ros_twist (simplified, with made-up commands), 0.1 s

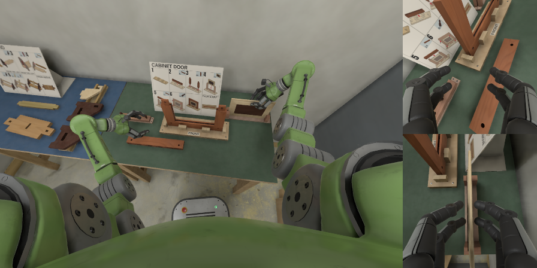R 618 -343 154, 11 51 -86, 98 -21 0, 18, tips 19 -18 146, 18 16 145, -18 16 145, -18 -16 145. L 539 264 134, 39 -61 -69, -92 -23 -32, 72, tips 19 44 146, 18 -44 146, -18 -44 147, -18 44 146. Base. Head -5 62. Camera 98 -6 815, 47 -4 -88, -8 -100 0

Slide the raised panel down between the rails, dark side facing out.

right_twist: {linear: {x: 0.003, y: 0.015, z: -0.077}, angular: {x: 0.00, y: 0.00, z: 0.00}}
right_gripper: {position: 0.027}
right_thumb: {thumb_x: 0.000, thumb_y: 0.000, thumb_z: 0.000}
right_index: {index_x: 0.000, index_y: 0.000, index_z: 0.000}
right_middle: {middle_x: 0.000, middle_y: 0.000, middle_z: 0.000}
right_ring: {ring_x: 0.000, ring_y: 0.000, ring_z: 0.000}
left_twist: {linear: {x: 0.000, y: 0.000, z: 0.000}, angular: {x: 0.00, y: 0.00, z: 0.00}}
left_gripper: {position: 0.072}
left_thumb: {thumb_x: 0.000, thumb_y: 0.000, thumb_z: 0.000}
left_index: {index_x: 0.000, index_y: 0.000, index_z: 0.000}
left_middle: {middle_x: 0.000, middle_y: 0.000, middle_z: 0.000}
left_ring: {ring_x: 0.000, ring_y: 0.000, ring_z: 0.000}
cmd_vel: {linear: {x: 0.000, y: 0.000}, angular: {z: 0.00}}
head: {pan: 0.00, tilt: 0.00}
